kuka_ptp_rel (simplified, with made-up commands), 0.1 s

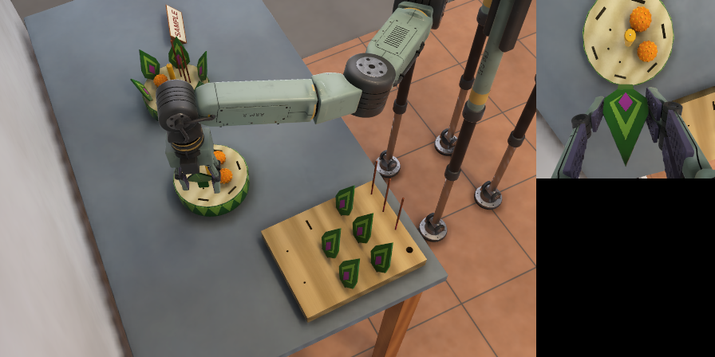R joints -44 102 83 57 83 103 98, 850 166 890, 0 0 -100, -93 37 0, 53. Torso joints 555. Base. Camera 933 844 1913, -17 -51 -84, -91 42 -7

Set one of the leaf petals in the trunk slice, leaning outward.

PTP_REL {A1 0.51, A2 -0.74, A3 0.41, A4 -0.47, A5 0.35, A6 -0.45, A7 3.81}
GRIP(52.5)
